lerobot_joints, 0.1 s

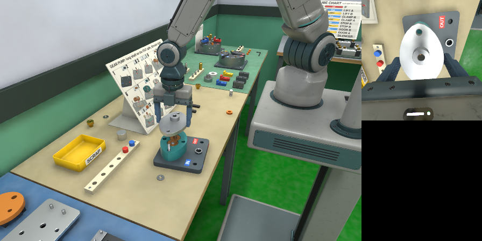R joints -54 33 -25 124 28 29 88, 410 220 133, 0 0 -100, -99 -16 0, 89. Torso joints 614. Base. Camera 113 831 550, 35 -78 -52, -91 -40 0
{"j1.pos": -53.6, "j2.pos": 32.8, "j3.pos": -25.5, "j4.pos": 123.5, "j5.pos": 28.0, "j6.pos": 29.1, "j7.pos": 88.0, "grip.pos": 81, "t1.pos": 613.9, "forward.pos": 0.0, "left.pos": 0.0, "turn_left.pos": 0.0}

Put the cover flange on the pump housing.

{"j1.pos": -53.5, "j2.pos": 32.8, "j3.pos": -25.4, "j4.pos": 123.5, "j5.pos": 27.9, "j6.pos": 29.1, "j7.pos": 87.8, "grip.pos": 73, "t1.pos": 614.0, "forward.pos": 0.0, "left.pos": 0.0, "turn_left.pos": 0.0}
